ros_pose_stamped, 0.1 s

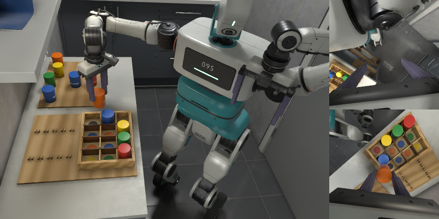R 363 -338 168, 0 -1 -100, 100 -3 0, 52. L 217 214 333, 0 0 -100, 0 100 0, 128. Base. Camera 933 326 911, -62 -38 -68, -59 80 9
right_pose: {position: {x: 0.3625, y: -0.3379, z: 0.1679}, orientation: {x: 0.719, y: 0.695, z: -0.005, w: 0.001}}
right_gripper: {position: 0.0524}
left_pose: {position: {x: 0.2175, y: 0.2144, z: 0.3330}, orientation: {x: 0.000, y: 1.000, z: 0.000, w: 0.001}}
left_gripper: {position: 0.1280}
base: {forward: 0.0000, left: 0.0000, turn_left: 0.000}

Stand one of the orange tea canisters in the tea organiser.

right_pose: {position: {x: 0.3830, y: -0.2907, z: 0.1659}, orientation: {x: 0.713, y: 0.701, z: 0.001, w: 0.000}}
right_gripper: {position: 0.0411}
left_pose: {position: {x: 0.2173, y: 0.2145, z: 0.3331}, orientation: {x: -0.001, y: 1.000, z: -0.001, w: 0.001}}
